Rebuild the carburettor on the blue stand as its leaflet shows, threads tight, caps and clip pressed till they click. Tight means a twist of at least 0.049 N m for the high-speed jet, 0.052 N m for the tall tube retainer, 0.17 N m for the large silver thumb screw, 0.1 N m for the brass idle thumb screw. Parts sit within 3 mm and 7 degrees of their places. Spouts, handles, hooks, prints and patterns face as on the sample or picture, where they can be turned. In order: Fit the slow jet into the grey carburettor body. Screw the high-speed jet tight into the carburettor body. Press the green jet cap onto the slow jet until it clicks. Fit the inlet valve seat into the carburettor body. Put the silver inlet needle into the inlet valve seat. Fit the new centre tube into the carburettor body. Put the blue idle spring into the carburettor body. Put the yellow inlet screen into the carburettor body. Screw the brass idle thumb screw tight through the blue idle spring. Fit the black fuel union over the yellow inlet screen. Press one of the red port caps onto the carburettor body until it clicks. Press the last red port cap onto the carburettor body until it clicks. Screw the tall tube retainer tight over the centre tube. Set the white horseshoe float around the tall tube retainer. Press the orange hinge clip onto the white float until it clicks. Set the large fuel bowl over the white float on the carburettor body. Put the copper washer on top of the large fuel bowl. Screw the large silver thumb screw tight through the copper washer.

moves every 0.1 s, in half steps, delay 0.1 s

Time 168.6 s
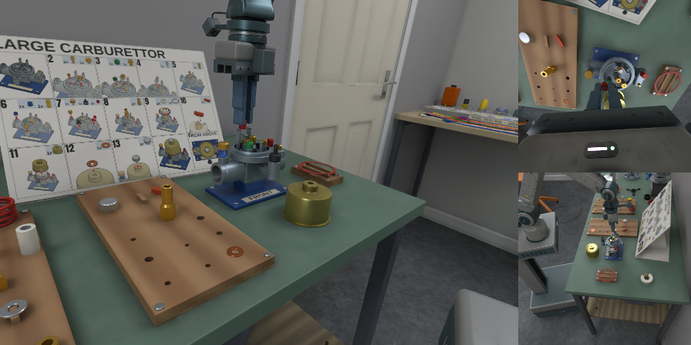C521 R498529382500600499556501583012e538434314

R565522545
R549528533
R536530523
R520526513
R509522507
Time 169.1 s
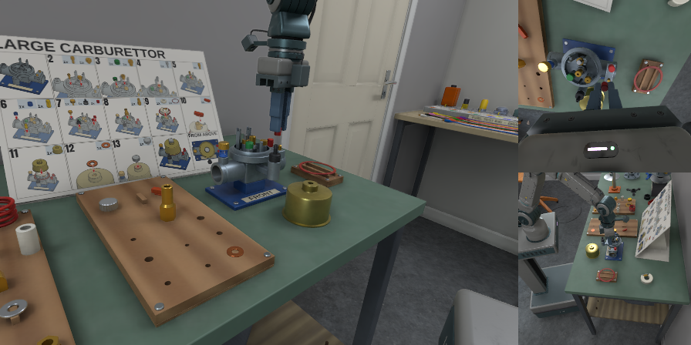C521 R511534392500600499556501583012e541436319

R505514503
R502508502
hold
hold
hold
